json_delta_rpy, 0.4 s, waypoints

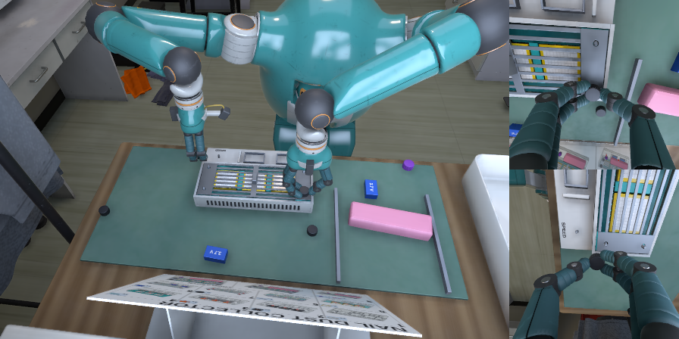R 386 -297 892, 0 0 -100, 99 14 0, 13, tips 0 -14 145, 12 17 146, -12 16 146. L 465 -41 869, 0 0 -100, -3 100 0, 11, tips 0 15 145, 12 -13 146, -12 -13 146. Base. Camera 966 -76 1519, -64 -10 -76, -11 99 -3

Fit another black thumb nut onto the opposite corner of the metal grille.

{"right": {"position": {"x": 13.5, "y": 13.9, "z": 4.2}, "rotation": {"roll": 0.0, "pitch": 0.0, "yaw": 29.3}, "grip": 0.00, "thumb": {"thumb_x": 0.0, "thumb_y": 15.9, "thumb_z": -7.2}, "index": {"index_x": 0.0, "index_y": -12.2, "index_z": -4.5}, "middle": {"middle_x": 0.0, "middle_y": -12.6, "middle_z": -4.6}}, "left": {"position": {"x": 0.3, "y": -0.2, "z": 0.4}, "grip": 0.00, "thumb": {"thumb_x": 0.0, "thumb_y": -16.7, "thumb_z": -7.1}, "index": {"index_x": 0.0, "index_y": 12.4, "index_z": -5.5}, "middle": {"middle_x": 0.0, "middle_y": 12.0, "middle_z": -5.2}}, "base": {"forward": -0.1, "left": 0.0, "turn_left": 0.0}}
